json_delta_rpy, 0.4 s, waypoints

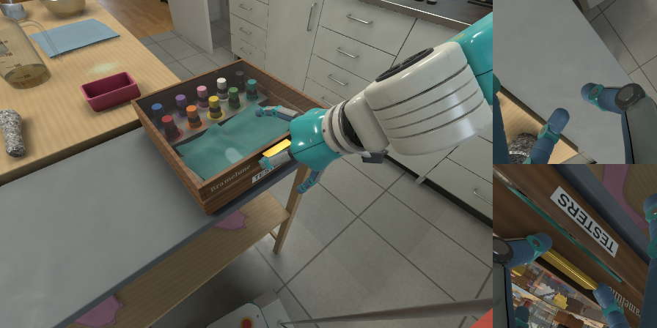R 343 -196 949, 58 17 -79, -23 97 4, 54, tips 0 -34 123, 75 0 122, 0 33 123, -75 0 122. L 314 210 1159, 0 0 -100, -96 -28 0, 20, tips 0 17 123, 90 0 114, 0 -16 123, -96 0 108. Base. Head -26 52. Camera 144 -33 1230, 56 -27 -78, -44 -90 0

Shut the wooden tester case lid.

{"right": {"position": {"x": 0.0, "y": 0.0, "z": -6.0}, "rotation": {"roll": -0.2, "pitch": 0.8, "yaw": 0.0}, "grip": 0.31, "thumb": {"thumb_x": 0.0, "thumb_y": 15.7, "thumb_z": -5.1}, "index": {"index_x": -0.1, "index_y": 0.0, "index_z": 0.1}, "middle": {"middle_x": 0.0, "middle_y": -28.5, "middle_z": -12.7}, "ring": {"ring_x": -1.0, "ring_y": 0.0, "ring_z": 0.0}}, "left": {"position": {"x": -0.4, "y": -0.3, "z": 0.2}, "grip": 0.15, "index": {"index_x": 3.8, "index_y": 0.0, "index_z": -3.4}, "middle": {"middle_x": 0.0, "middle_y": -0.1, "middle_z": 0.0}, "ring": {"ring_x": -0.1, "ring_y": 0.0, "ring_z": -0.1}}, "base": {"forward": -0.5, "left": 0.0, "turn_left": 0.0}, "head": {"pan": 0.0, "tilt": -0.1}}
